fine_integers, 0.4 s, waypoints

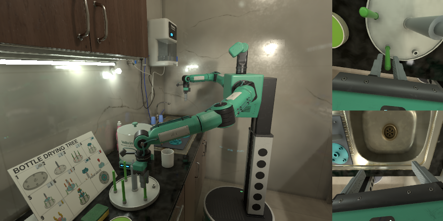R 476 -449 289, 0 0 -100, -1 -100 0, 110. L 598 724 106, 0 -1 -100, -17 -98 1, 24. Base. Camera 381 1402 609, 16 -96 -23, -99 -16 -2
47635,-44938,28918,-31374,184,-12,11000,59845,72353,10590,31239,-2734,-7,2384,0,0,0

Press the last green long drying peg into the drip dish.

47661,-44923,28892,-31361,184,-9,11000,59818,72048,14597,31240,-2733,-9,2384,-2,0,3
